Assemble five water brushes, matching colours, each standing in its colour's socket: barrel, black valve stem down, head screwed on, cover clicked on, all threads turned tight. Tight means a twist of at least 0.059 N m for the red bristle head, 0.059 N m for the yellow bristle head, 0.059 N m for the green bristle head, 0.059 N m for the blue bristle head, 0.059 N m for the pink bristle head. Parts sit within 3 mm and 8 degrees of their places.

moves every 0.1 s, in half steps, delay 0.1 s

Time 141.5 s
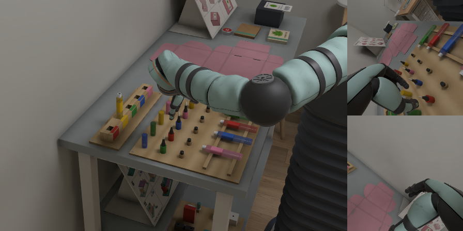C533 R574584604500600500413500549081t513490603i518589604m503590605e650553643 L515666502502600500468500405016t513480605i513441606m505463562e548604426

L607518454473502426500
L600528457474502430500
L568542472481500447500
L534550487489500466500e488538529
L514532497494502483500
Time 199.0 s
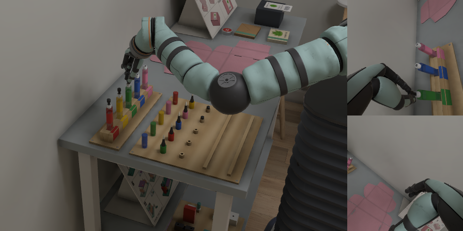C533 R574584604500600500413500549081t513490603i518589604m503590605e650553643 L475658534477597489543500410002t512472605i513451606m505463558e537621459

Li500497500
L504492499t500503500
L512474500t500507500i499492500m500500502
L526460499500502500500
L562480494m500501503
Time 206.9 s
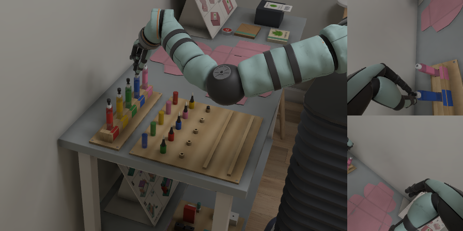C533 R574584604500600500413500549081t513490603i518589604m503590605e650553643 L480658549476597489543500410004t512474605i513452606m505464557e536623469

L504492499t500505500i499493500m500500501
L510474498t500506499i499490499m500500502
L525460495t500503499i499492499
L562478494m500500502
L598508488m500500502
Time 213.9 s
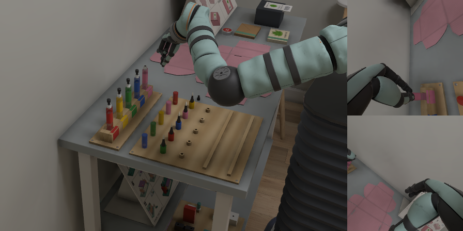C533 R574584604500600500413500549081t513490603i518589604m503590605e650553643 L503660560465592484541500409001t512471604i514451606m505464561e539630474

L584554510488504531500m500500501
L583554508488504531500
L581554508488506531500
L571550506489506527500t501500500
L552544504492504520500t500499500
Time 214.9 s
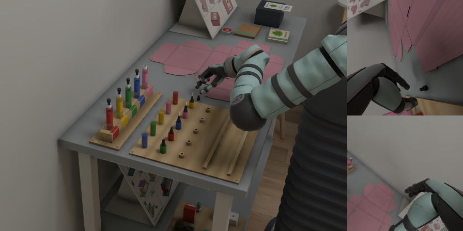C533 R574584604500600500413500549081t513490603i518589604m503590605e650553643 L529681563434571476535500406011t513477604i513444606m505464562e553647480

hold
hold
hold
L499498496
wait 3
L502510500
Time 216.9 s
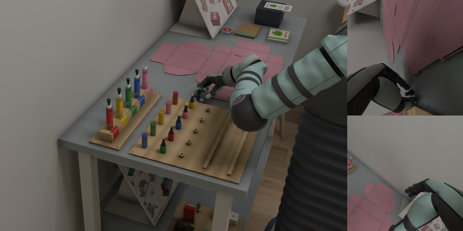C533 R574584604500600500413500549081t513490603i518589604m503590605e650553643 L529689563434571475535500406007t513474604i513446606m505464562e553647480

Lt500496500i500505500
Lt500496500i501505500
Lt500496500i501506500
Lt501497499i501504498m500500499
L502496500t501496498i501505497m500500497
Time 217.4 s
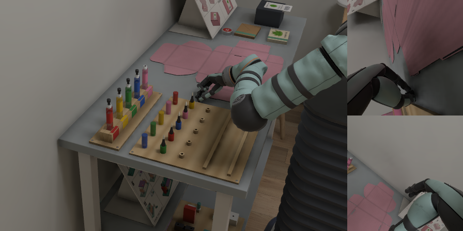C533 R574584604500600500413500549081t513490603i518589604m503590605e650553643 L529689563434571475535500406001t513471605i513451607m505464562e553647480

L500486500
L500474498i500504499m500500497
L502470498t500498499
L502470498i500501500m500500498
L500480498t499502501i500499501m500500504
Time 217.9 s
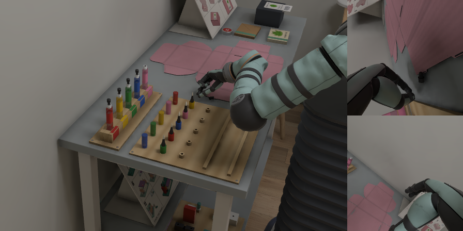C533 R574584604500600500413500549081t513490603i518589604m503590605e650553643 L529684564434571475535500406000t513467603i514455605m505463559e553647480

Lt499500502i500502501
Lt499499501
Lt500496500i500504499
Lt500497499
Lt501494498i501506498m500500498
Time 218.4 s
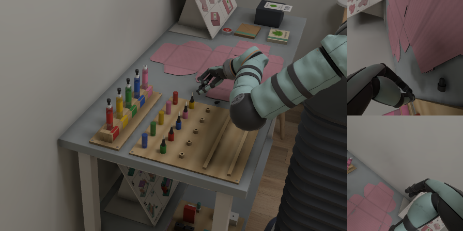C533 R574584605500600500413500549081t513490603i518589604m503590605e650553643 L529683564434571475535500406000t512467605i514457605m505463563e553647480

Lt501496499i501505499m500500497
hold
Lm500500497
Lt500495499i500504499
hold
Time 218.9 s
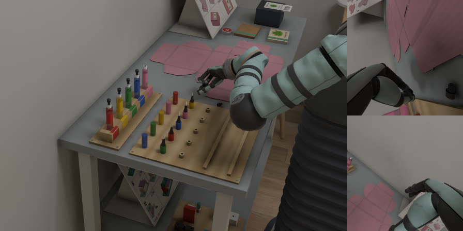C533 R574584604500600500413500549081t513490603i518589604m503590605e650553643 L529683564434571475535500406000t513467605i515459605m505463559e553647480

Lt501494499
L504488497503498493500t501496498i501503499
L507474494508494480500t500501499i500497500m500500502
L510470490514492467500t500507499i499491500m500500504
L513480485519488453500t500509500i498489500m500500504
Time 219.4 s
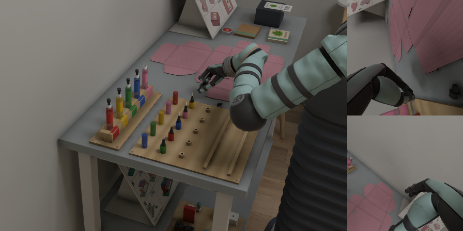C533 R574584605500600500413500549081t513490603i518589604m503590605e650553643 L530680563442578477538500407000t513467604i514456605m505463559e553647478

L513488485523484444500i499491500
L515494485527484441500i499495500e499500465
L515496483529484443500
L515496483530484445500
L515496483530484445500
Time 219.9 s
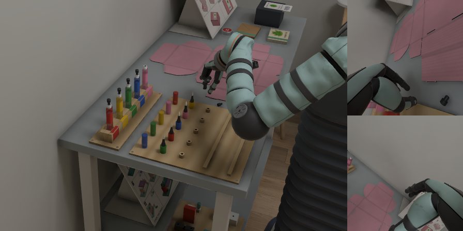C533 R574584604500600500413500549081t513490603i518589604m503590605e650553643 L536679560492600494550499414008t513475604i513446605m505463562e554648468

L517498482532484447500
L517500482534486448500
L516502480534486448500
L515508483532486455500
L512520487526488466500
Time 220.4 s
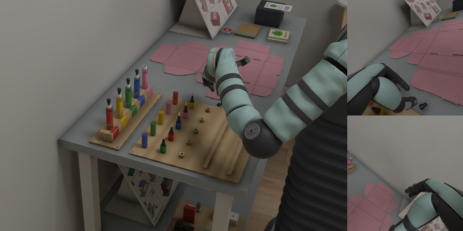C533 R574584604500600500413500549081t513490603i518589604m503590605e650553643 L541679557536590524560497420008t513476604i513446605m505463562e559651457

L509524492516492478500
hold
hold
L502498500
hold
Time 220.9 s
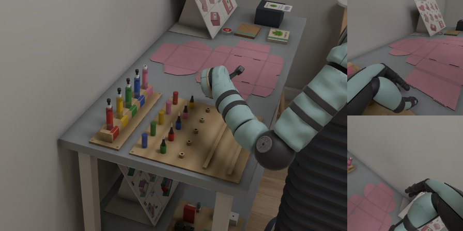C533 R574584604500600500413500549081t513490603i518589604m503590605e650553643 L543682555549579537564497424008t513476604i513446605m505463562e565654453

hold
hold
L504498499
L504498501
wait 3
L502512498
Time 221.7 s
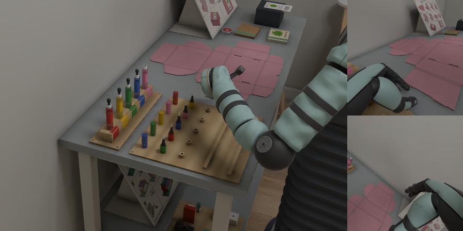C533 R574584604500600500413500549081t513490603i518589604m503590605e650553643 L543682556549579537564496424008t513476604i513446605m505463562e565654453

L501528496502498500500
L500528498502496500500
L500518500
L502510498
hold
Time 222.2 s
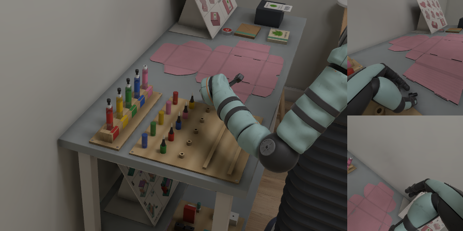C533 R574584604500600500413500549081t513490603i518589604m503590605e650553643 L543689555548579539566497425008t513476604i513446605m505463562e567656453

hold
Lt500495500i500504500
L502496498
L504496497t500495500i500504500
Lt500496500i501505500
Lt500496500
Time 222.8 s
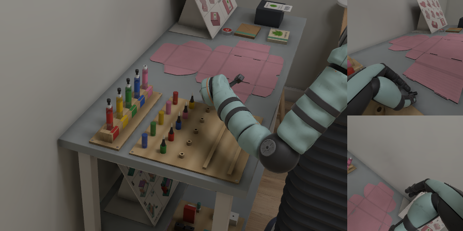C533 R574584604500600500413500549081t513490603i518589604m503590605e650553643 L543689555548579539566497425002t513471604i513450605m505463562e568656453

Lt500499500i500502500
Lt500496498i500504498m500500499
L502498498i500505498m500500497
Lt500494498i501506498
Lm500500497
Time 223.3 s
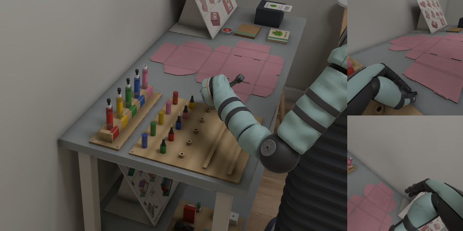C533 R574584604500600500413500549081t513490603i518589604m503590605e650553643 L543689555548579539566497425000t513470604i513452605m505463560e568656453

Lm500500497
hold
Lt501494499m500500498
hold
L502496500m500500499
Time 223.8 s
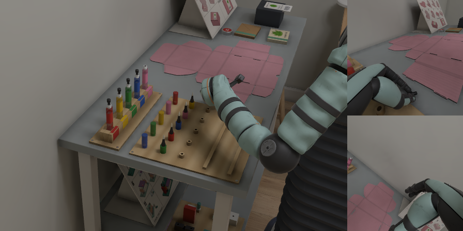C533 R574584604500600500413500549081t513490603i518589604m503590605e650553643 L543688555548579539566497425000t513469604i513452605m506463557e568656453

L502484500
L502470500e494496501
L502464500t499498499e492496502
L502466500
L502476500t499501501i499498501m500500506
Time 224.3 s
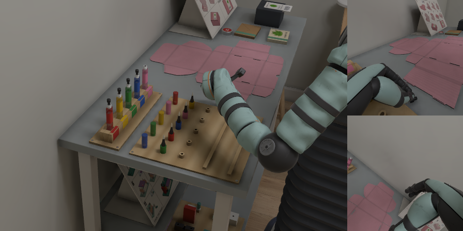C533 R574584604500600500413500549081t513490603i518589604m503590605e650553643 L543682555548579539566497425000t513466604i514456604m506463556e566654452

Lt500498501i500501501
Li500502501
Lt500499500i500502500
L502498500497500505500t500508500i499493500
L502498500490500512500t500510499i499491499
